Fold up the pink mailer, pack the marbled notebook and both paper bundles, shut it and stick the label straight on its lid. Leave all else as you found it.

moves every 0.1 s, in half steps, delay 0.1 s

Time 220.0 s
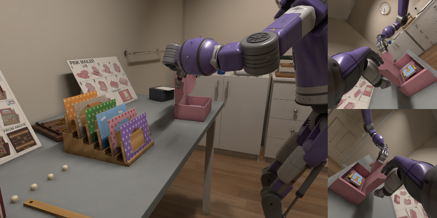C515 R544535575463583458472448419059t515509625i521584625m504584625r488584621e635519603 L519535505498583555469552420059t515490624i521416625m504416625r488416622e564503414

R509498515487526479500t500505500i500497500m500499500 L497498482496474472500
R509496514487524479500t500501500i500499500 L499498484496476474500r500501500
R507496514487526477500t500505500i500498500m500498500 L497498484496476474500t500495500i500503500m500501500
R507498514487526477500t500499500m499500500r500499500 L497496486497474476500t499500500i500501500m499500500r500501500
R507498514487526479500t500499500m500499500e527490514 L497496486497474476500t500495500i500503500m500502500
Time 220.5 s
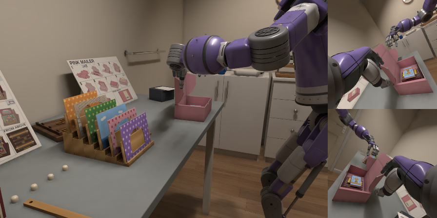C515 R547534579471585455443447437054t515513624i521582625m504582625r488583621e642519605 L518534501506585553502553415055t515487624i521418625m504417625r488417622e567500408

R509498512487524479500t500499500m500499500r500498500 L497498486496476474500t499500500i500501500m500501500r500501500
R509498512487524479500 L497498486496476474500m500502500e505472480
R507496512487526479500t500501500i500499500m500498500 L497498486494474474500t500501500m500501500r500502500e507470480
R505498512487526479500t500504500i500497500m500499500 L497496486494474474500m500501500e509474481
R505498514489526479500t500501500i500499500m500498500r500499500 L499498486497474476500
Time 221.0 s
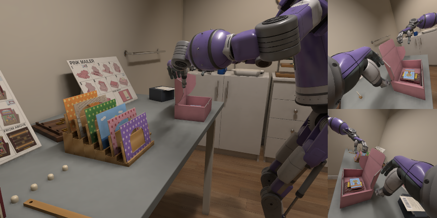C515 R549533582477584451421455459053t515513624i521581625m504581625r488581621e649516608 L518533497514584552535545417052t515487624i521420625m504419625r488419622e569493402

R507500512487526477500t500504500i500498500 L497500488496474474500t500495500i500503500m500501500
R507498512487524477500t500499500i500499500m500500501r500498500 L495498488496476474500t500499500i500501500m500502500r500501500
R505500512487524477500t500499500m500499500 L495498488496476474500t500496500i500503500
R503500512487524479500t500499500 L495500488497476476500t500501500i500501500m500502500r500502500
R503500512487526479500t500501500 L493500490496474474500
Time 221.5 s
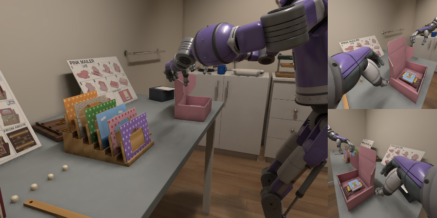C515 R551533585483582445406470485050t515514624i521578626m504580626r488580621e654512611 L517533494522582553562530428047t515484624i521422625m504421625r488420622e571488399

R501500512487526479500t500502500i500499500m500498500r500499500 L493500490496474474500t500501500r500502500
R499500510487526479500t500504500i500497500m500499500 L492500492496476474500t500499500m500501500
R495502510485524477500t500502500i500498500m500498500r500498500 L490502495496476474500t500498500i500501500m500502500r500502500
R486506509485524479500t500503500i500498500 L484506501498476474500t500496500i500503500
R474510508483524479500t500507499i500496499m500497499r500497500 L477510509500476474500t500498500i500502500m500502500r500502500
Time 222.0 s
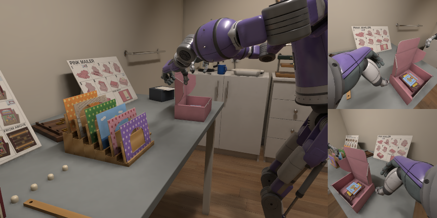C515 R550533588485577438401490511045t515517624i521576626m504577625r488578621e655509613 L516533492529578556582510444045t515483624i521423625m504423625r488423622e571484398

R448520497483516487500t500501500i500498500m500499500 L460520534505484480500t500496500i500502500
R427528490486506495500i501500500m500499500 L451528553507492486500t500499500
R445522491492502498500i500501500 L464522540506496492500
Ri500501500 L485506515t500501500
R502498500
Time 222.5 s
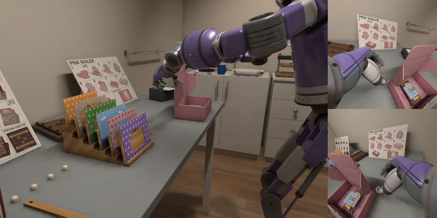C515 R537538587486571431402500521041t515519624i521575625m504575625r488576621e643513609 L506538501534571562588499453041t515481625i521425625m504425625r488424622e564491407

hold
hold
hold
R500500502 L500502500
R500500502
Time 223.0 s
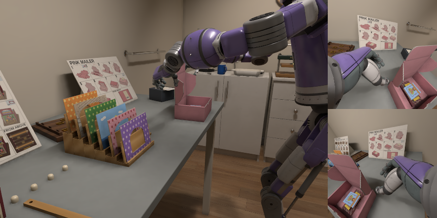C515 R538538587485571431402500521041t515519624i521575625m504575625r488576621e643513609 L506538501533571562588500453041t515481625i521425625m504425625r488424622e564491407

hold
L498500500
hold
hold
R494504492504486502500t500499500i500501500r500501500 L501504510498514504500t500501500i500499500e489504513
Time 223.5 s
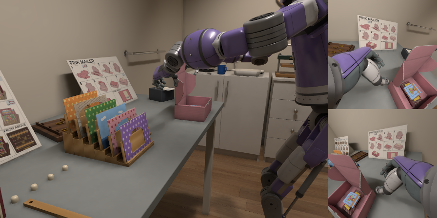C515 R538538587485571431402500521041t515519624i521575625m504575625r488576621e643513609 L506538501533571562588500453041t515481625i521425625m504425625r488424622e564491407

R487508485508472506500t500498500m500501500 L501508520497528510500t500502500m500499500r500499500e480512527
R483510481510464505500i500501500 L501510524497534512500
R483506479510464505500i500501500m500502500r500501500 L504508526497534510500i500498500m500498500
R484508475510464505500i500501500m500501500 L506508528495534510500t500501500m500499500r500499500
R484508471508468506500 L508508532495532510500i500499500
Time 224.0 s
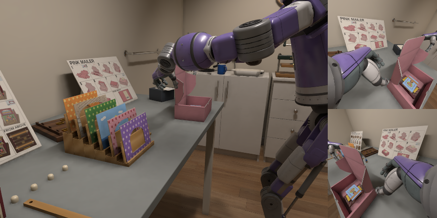C515 R535540582500576435400495494044t515517624i521576625m504577625r488577621e633513607 L508540506542575550573505432045t515483624i521423625m504423625r488423622e559495414

R484508459506476504500 L512508541496522506500
R485508449504486502500 L521508547498512504500
R497506448 L528504540
R507502453500504500500 L534502532502496498500
R508502459494516498500 L530502528504484494500
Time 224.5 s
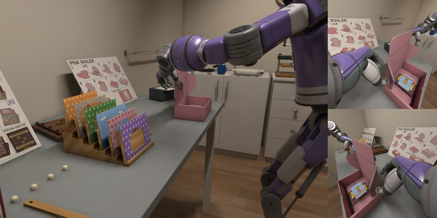C515 R532542571508578438403493479045t515517624i521577625m504577625r488577621e624514602 L513542516545579543562507422045t515483624i521423625m504423625r488423622e555498422

R502502468488528497500t500503500i500497500m500498500r500498500e534516502 L524502525508472492500t500497500i500503500m500503500r500503500
R499502476486530499500i500498500m500499500r500497500 L515502519510470491500t501495500i500502500m500501500
R497500484488528501500t501509499i500496500m500498500r500495500 L509502514510472493500t502490499i500504500m500502500r500505500
R497502488490526503500t502514498i500494499m500497499 L505502512508474496500t502485498i500507499m500504499
R496500492492522502500t502513498i500494499m500496499r500496500 L500500508508478498500t502491498i500505499m500503499r500504500e501488490
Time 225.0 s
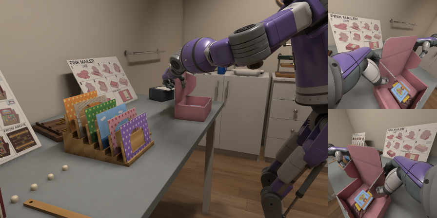C515 R532542564493572431400493503038t514521624i521573625m504575625r488573621e632518602 L517542521538572557579506439037t514478624i521426625m504425625r488427622e558497418

R496500494494518500500t502514497i500492498m500496499 L498500508506482498500t501496499i500504499m500503499r500504500
R494500494494518500500i500492499m500497500 L498500508506482496500t501496499i500505499m500502500r500504500
R494500494490520499500t502511498i500491499m500496500r500497500 L498498508508480492500t501495500i500504500
R496498494488520497500t501509498i500492499m500496500r500496500 L498496506507480490500
R496498496488518495500t501509498i500492498m500496500r500496500 L496496506507482488500t502494499i500502500m500502500r500502500
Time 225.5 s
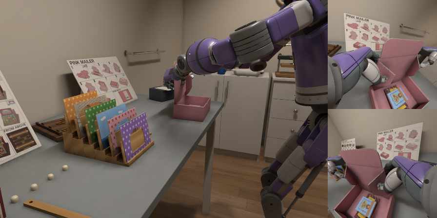C515 R530542563480567428403495522021t515532622i521567625m504569624r488569621e637521601 L517542524530567568589505455028t514473623i521431625m504429624r488432622e558495416

R494498496488516495500t501509498i500492498m500496500r500496500 L496498506505484488500t503494499i500503500m500503500r500503500
R494500496490512495500 L496500506503486490500i500504499m500503500
R494500496494508496500t502509498i500492499m500497500r499497500 L496500506504490494500t503495499i500504499r500502500
R492500496t502509498 L494498506t503494499i500504499m500502500r500503500
R492500496i500493499m500497500r500497500 L494498506t503493499i500504500m500502500
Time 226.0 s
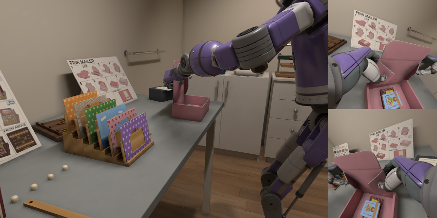C515 R529541562474561425406500533013t515535622i521563624m504564624r487563621e638523599 L516541525527561574594499466020t514469623i521435624m504433624r488435622e560499416

R492500498t501509497i500493498m500497499r500497500 L492500506t503493499i500504500m500503500
R494500500t501510497i499492498m500497499r500497500 L492500504t502492498i500505499m500503499r500502500
R496500500 Lt502492498i500506499m500504500r500503500
R498502500t500507498i500495499m500499500r500498500 Lt502491497i500506498m500504499
Rt500504499i500497499 Lt501496499i500504499m500502500r500503500
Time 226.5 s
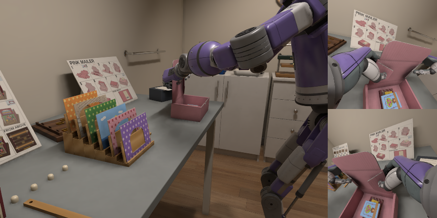C515 R527541562474561425406500533007t515538622i520559624m504561623r487560622e636523599 L514541526527561574594499466010t515463622i521439624m504438624r488438622e559499417

Rr500498500 Lt501500500i500502500
R500500500i500496499r501498499 Lt500502501i500500501m500499501
Rm500499500r501497499 Lt500499500i500501500r500502499
Rt500505498 Lt501495499i500503499m500501500
Rt500506498r500499499 Lt501494498
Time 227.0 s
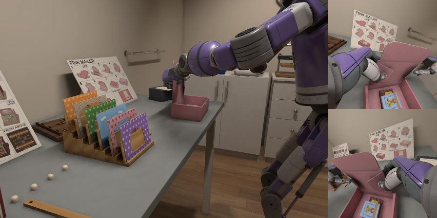C515 R527541562474562425406501533007t515537623i521559624m504560624r488559622e636523599 L514541526527561574594499466010t515464623i521440624m504438625r488440622e559499417

Lt501493498i500504499m500502499
hold
Lt501495499
R502498498 L502498500t500496499m500501500r500502499
Li500503499
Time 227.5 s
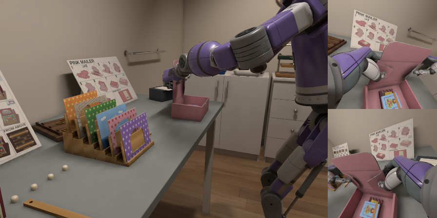C515 R527541562474562425406501533007t515537623i521559624m504560624r488559621e636523599 L514541526527561574594499466005t515461622i521441624m504440624r488441621e559499417

R502500500 Li500504499m500501500
Lm500501500
Lt500496499
Lt500495499m500501500
Rt500512496i500493498m500497499 L502500500t501489496i500507498m500503499
R504500500t501518493i499490497m500496499r500498499 L504500498t502482493i500510497m500505499r500503499
R508500500t501516494i499491497 L506500496t502487495i500508497m500503499r500502499
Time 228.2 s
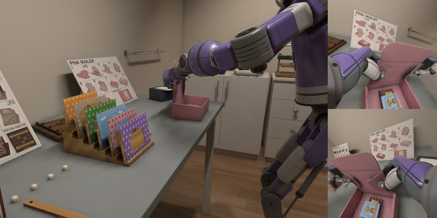C515 R527541562474562425406500533006t515538622i521558624m504560624r488559621e637523599 L515541526527561574594499466004t515461623i521442624m504441624r488442621e560499417

R508500500t500511496m500497499r500498499 L506500494t501490497i499507498m500503499
R508500504t500505498i500496499m500499500r500499500 L504500492t500495498i499503499m500501499r500501500
R508500508t500499500i501500500m500501500r500501500 L501500490t500499500i500499500m500499500r500499500
R509500514 L499500486t500500499
R509498519t500499500i500500499m500501500r500502500 L499498480t500501500i500499500m500499500r500499500
